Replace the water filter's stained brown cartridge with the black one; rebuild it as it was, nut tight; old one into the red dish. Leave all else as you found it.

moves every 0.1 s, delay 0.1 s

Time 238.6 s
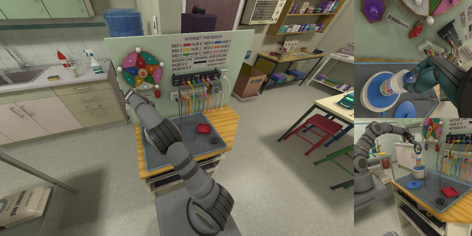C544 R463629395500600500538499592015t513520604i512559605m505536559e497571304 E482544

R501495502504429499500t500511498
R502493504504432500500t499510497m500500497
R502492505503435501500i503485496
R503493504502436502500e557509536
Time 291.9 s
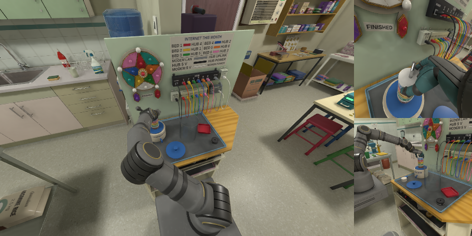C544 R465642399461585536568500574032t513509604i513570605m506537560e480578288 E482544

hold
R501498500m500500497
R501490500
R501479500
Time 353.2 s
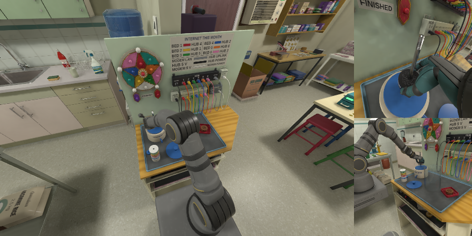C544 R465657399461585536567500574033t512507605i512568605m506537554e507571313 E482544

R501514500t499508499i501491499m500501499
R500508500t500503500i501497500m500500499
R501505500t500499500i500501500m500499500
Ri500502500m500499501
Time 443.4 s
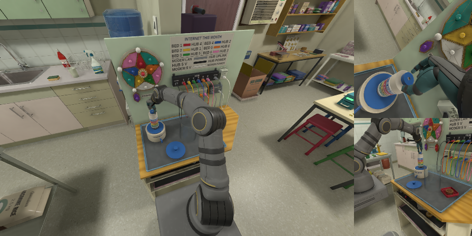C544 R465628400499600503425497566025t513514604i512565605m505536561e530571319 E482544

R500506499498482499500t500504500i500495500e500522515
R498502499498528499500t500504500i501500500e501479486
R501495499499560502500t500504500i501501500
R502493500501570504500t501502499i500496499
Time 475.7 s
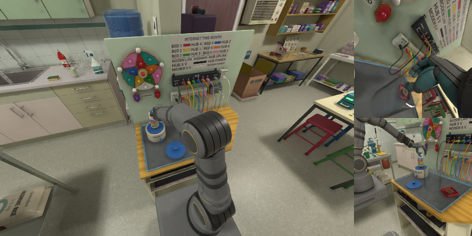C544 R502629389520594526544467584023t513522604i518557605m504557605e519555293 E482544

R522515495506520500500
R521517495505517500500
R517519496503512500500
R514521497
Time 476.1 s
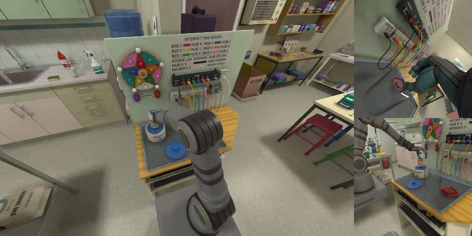C544 R510634387527592527563462568023t513522604i518557605m504557605e516558297 E482544

R510520498
R506513499
hold
R501501500500500500500
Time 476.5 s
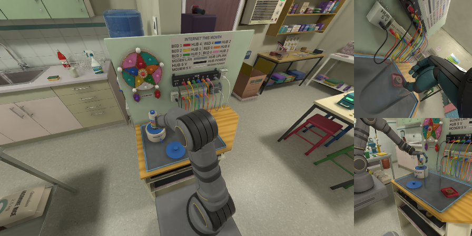C544 R514640385528592527566461564023t513522604i518557605m504557605e515559299 E482544

hold
hold
R501508499
R502516498e499504508
R502523498
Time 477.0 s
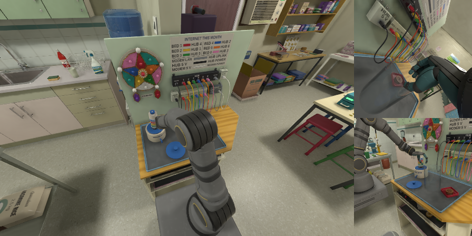C544 R514641385528592527566461564023t513522604i518557605m504557605e515559300 E482544

R502523499
R501522500
R500522500t500502500i500498500m500498500
R500521501t500504500i500495500m500496500
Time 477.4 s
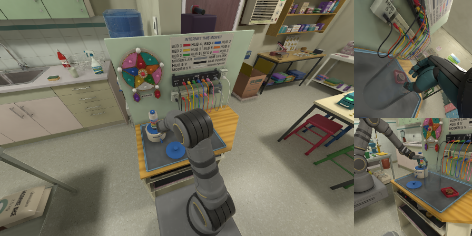C544 R515649385528592527566461564023t513522604i518557605m504557605e513562304 E482544

R500519500m500496500
R501512501t500504500i500495500m500496500
R501506500t500503500i500495500m500496500
Rt500503500i500495500m500496500
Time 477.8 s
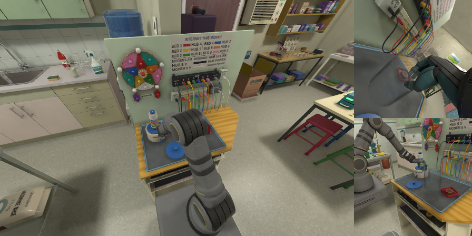C544 R514656385528592527566461564013t513526604i518551605m504552605e511565307 E482544

Rt500503500i500495500m500496500
Rt500504500i500495500m500496500
Rt500504500i500497500m500495500
Rt500504500i500500499m500495500
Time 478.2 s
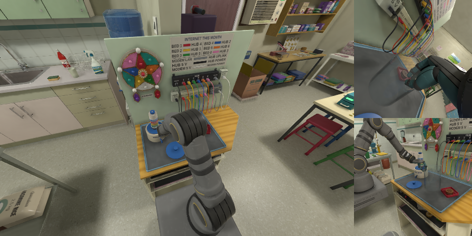C544 R515656385528592527566461564004t513530604i518546606m504547605e511565307 E482544

Rt500499500m500495500
Rt500506498i499494498m500498499
Rt501513495i499489497m500496497
Rt502518492i499486495m500494495
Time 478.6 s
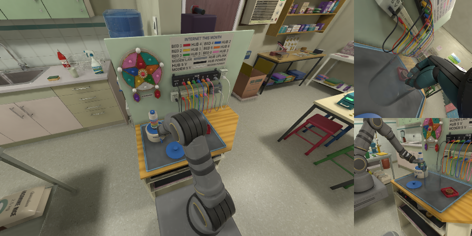C544 R515656385528592527566461564002t513531604i518546605m503545606e511565307 E482544

Rt502517493i499488495
hold
R500498501m501494497
R500487501
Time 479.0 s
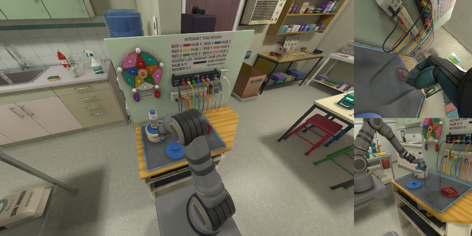C544 R514656385528592527566461564000t512533604i516543605m503545605e511565307 E482544

R500474500
R499455497501498500500
R496442492501495500500
R491435487501493500500
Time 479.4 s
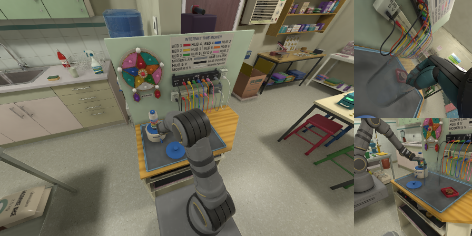C544 R514649384528592527566462564000t512532604i516543605m504545605e513562303 E482544

R485434483500491499500
R479437481500491499500
R474439480500490499500
R470442481501489500500
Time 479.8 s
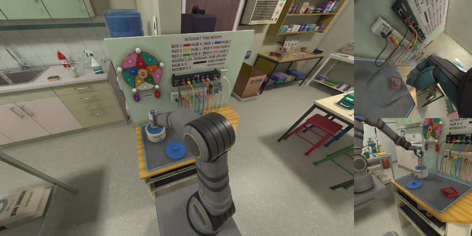C544 R508624379524592530559462571000t511532604i516543605m504545605e522553285 E482544

R466443484501489500500
R462446488501489500500
R458448493500489499500
R455450498501489499500
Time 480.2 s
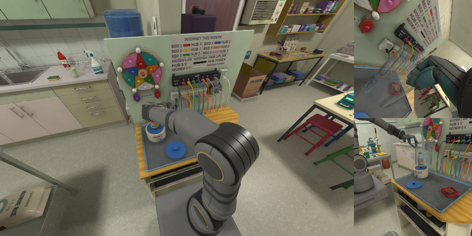C544 R498607374521592533550462578000t511532604i516543605m504545605e525551279 E482544

R452453503501489499500
R449457509501490500500
R448461514501491500500
R448469521501493500500
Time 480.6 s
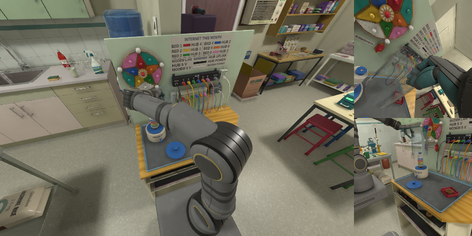C544 R481591374517592535539461584000t511532604i516543605m504545605e522552281 E482544

R451479524501495500500t505517493
R461495522
R473511517
R487530510502499501500
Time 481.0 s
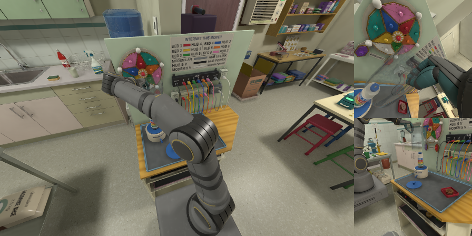C544 R463583382515592535533462586000t512532604i516543605m504546605e511557292 E482544

R496545504
R500556500
R501560498
R500554497501500500500
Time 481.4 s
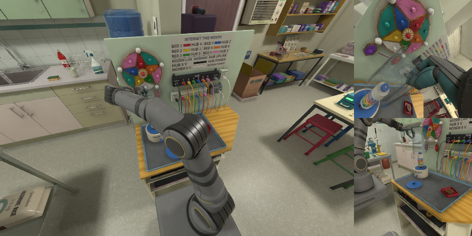C544 R460600384514592536533461586000t512532604i516543605m504545605e508559295 E482544

R500545496502500499500
R498539492504500499500
R496538487507500498500
R496535485508500498500
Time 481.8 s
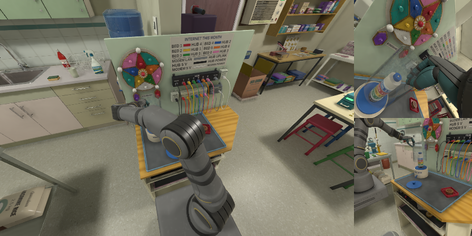C544 R459617382515591538532459585000t512532604i516543605m504545605e505561296 E482544

R496530487507500497500
R498519492505500498500
hold
hold
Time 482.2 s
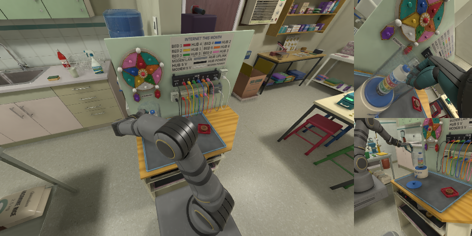C544 R458626379517588544531452582000t512532604i516543604m504545605e502562296 E482544

hold
hold
hold
hold
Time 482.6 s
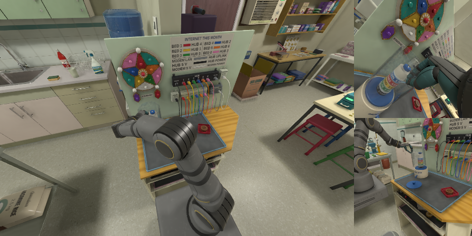C544 R458627379517588545531452582000t512532604i516543604m504545605e502563296 E482544

hold
hold
R501503500
R501509500
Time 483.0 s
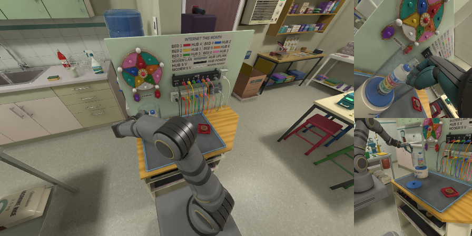C544 R458627379517588545531452582000t512532604i516543604m504545605e502563296 E482544

R501514500
R502514501
R502509502
R502504504
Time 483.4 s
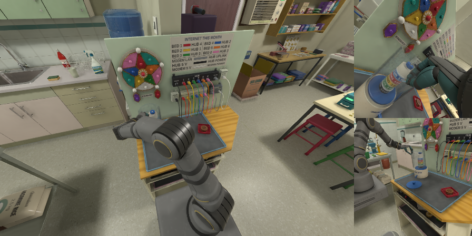C544 R458631379517588545531452582000t512532604i516543604m504545605e501564297 E482544

R502500506
R503499507
R503499507499500501500
R502499507498500501500
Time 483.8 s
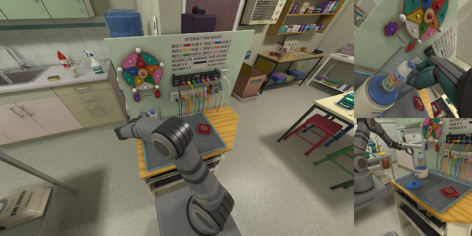C544 R458633381517588545531452582000t512532604i516543604m504545605e500565298 E482544

R501499507496500502500
R502499507495500502500t504513495i500492497m500495497
R502499507494500502500t501504499i500497499m500498499
R502499506495500502500t500499500i500501500m500501500
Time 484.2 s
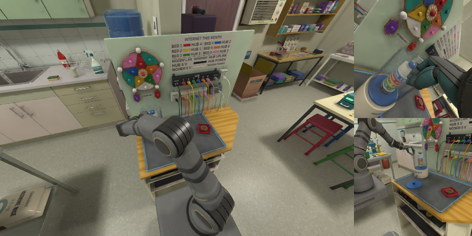C544 R459633383515590540532457584000t512532604i516543605m504545605e501565299 E482544

Rt500499500m500502500
Rt500499500i500502500m500503500
Rt500498500i500502500m500503500
Rt500494500i500507500m500506500
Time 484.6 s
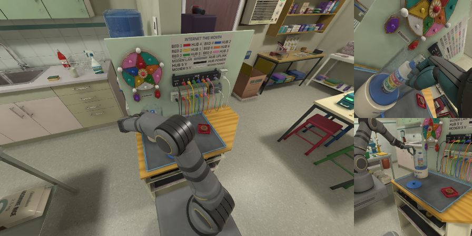C544 R459633384514592537533461586004t512529604i516545605m504548605e502565300 E482544

Rt501492500i501510500m500508500
Rt501495500
hold
hold
